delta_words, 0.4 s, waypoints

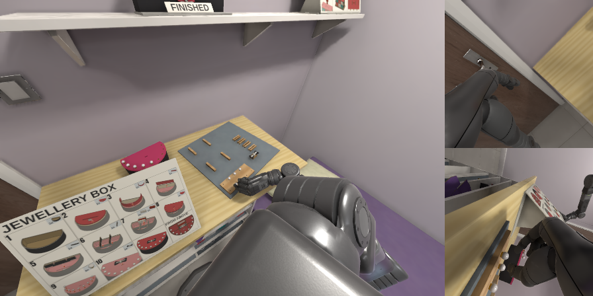R 83 582 370, -73 43 54, -59 0 -81, 9, tips 15 29 124, 15 64 126, 6 44 74, -10 40 66, -21 39 60. L -736 348 84, 1 100 -1, 35 -1 -94, 96, tips 15 13 123, 23 -104 125, 6 -106 126, -10 -40 66, -21 -39 59. Base. Head -47 43. Camera 629, 1 70 72, 100 -2 0

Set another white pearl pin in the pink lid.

R left 2 up 13 away 2 tipnear 12 cw 18 tipright 12 close 1t500500500i500500500m500500500r500500500l500500500 L right 0 tipaway 0t500500500i500498500m500500500l500500500 B500500500
